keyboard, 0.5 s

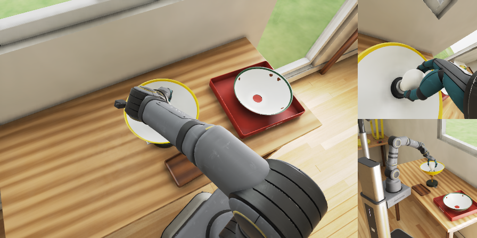R -44 592 350, -1 100 -1, 39 1 92, 52, tips 14 8 104, 20 72 105, 6 72 105. Base. Camera 797, 1 88 47, 100 -1 0

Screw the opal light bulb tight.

> f1 w1 e60 x15
